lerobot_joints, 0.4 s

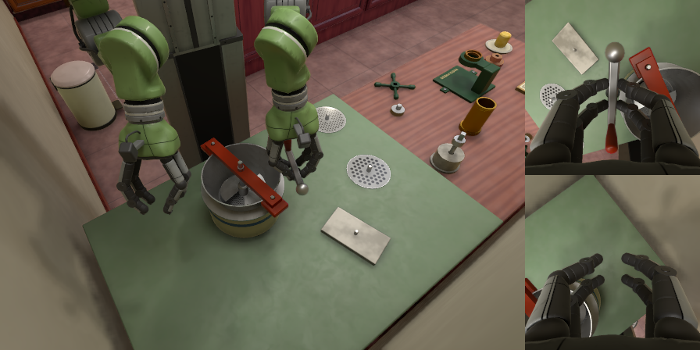R joints -11 -54 68 105 22 -115 158, 411 -208 219, 44 -21 -88, -41 -91 1, 26, tips 18 -21 146, 18 21 146, -18 21 147, -18 -21 146. L joints -26 -39 78 75 126 131 -127, 422 60 189, 20 2 -98, -22 -97 -6, 8, tips 18 13 146, 18 -11 146, -18 -12 146, -18 12 146. Torso joints 794. Base. Camera 778 -152 707, -56 22 -80, 40 92 -3
{"right_j1.pos": -10.6, "right_j2.pos": -54.1, "right_j3.pos": 67.5, "right_j4.pos": 104.8, "right_j5.pos": 21.7, "right_j6.pos": -115.1, "right_j7.pos": 158.3, "right_grip.pos": 20, "right_thumb_x.pos": 18.4, "right_thumb_y.pos": -20.9, "right_thumb_z.pos": 146.3, "right_index_x.pos": 18.4, "right_index_y.pos": 21.0, "right_index_z.pos": 146.2, "right_middle_x.pos": -18.4, "right_middle_y.pos": 21.3, "right_middle_z.pos": 146.5, "right_ring_x.pos": -18.4, "right_ring_y.pos": -21.0, "right_ring_z.pos": 146.2, "left_j1.pos": -26.1, "left_j2.pos": -38.7, "left_j3.pos": 78.5, "left_j4.pos": 74.5, "left_j5.pos": 125.8, "left_j6.pos": 131.4, "left_j7.pos": -126.8, "left_grip.pos": 7, "left_thumb_x.pos": 18.4, "left_thumb_y.pos": 13.0, "left_thumb_z.pos": 145.9, "left_index_x.pos": 18.4, "left_index_y.pos": -11.5, "left_index_z.pos": 145.7, "left_middle_x.pos": -18.4, "left_middle_y.pos": -12.0, "left_middle_z.pos": 145.9, "left_ring_x.pos": -18.4, "left_ring_y.pos": 12.4, "left_ring_z.pos": 146.2, "t1.pos": 794.2, "forward.pos": 0.0, "left.pos": 0.0, "turn_left.pos": 0.0}

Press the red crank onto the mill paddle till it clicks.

{"right_j1.pos": -10.6, "right_j2.pos": -54.1, "right_j3.pos": 67.4, "right_j4.pos": 104.8, "right_j5.pos": 21.6, "right_j6.pos": -114.9, "right_j7.pos": 158.3, "right_grip.pos": 21, "right_thumb_x.pos": 18.4, "right_thumb_y.pos": -20.7, "right_thumb_z.pos": 146.2, "right_index_x.pos": 18.4, "right_index_y.pos": 20.8, "right_index_z.pos": 146.1, "right_middle_x.pos": -18.4, "right_middle_y.pos": 21.1, "right_middle_z.pos": 146.5, "right_ring_x.pos": -18.4, "right_ring_y.pos": -21.2, "right_ring_z.pos": 146.3, "left_j1.pos": -36.4, "left_j2.pos": -34.7, "left_j3.pos": 89.6, "left_j4.pos": 62.8, "left_j5.pos": 112.4, "left_j6.pos": 154.6, "left_j7.pos": -130.8, "left_grip.pos": 0, "left_thumb_x.pos": 18.4, "left_thumb_y.pos": -0.8, "left_thumb_z.pos": 139.8, "left_index_x.pos": 18.4, "left_index_y.pos": 7.1, "left_index_z.pos": 136.3, "left_middle_x.pos": -18.4, "left_middle_y.pos": 9.0, "left_middle_z.pos": 135.7, "left_ring_x.pos": -18.4, "left_ring_y.pos": -8.6, "left_ring_z.pos": 136.8, "t1.pos": 795.1, "forward.pos": 0.0, "left.pos": 0.0, "turn_left.pos": 0.0}
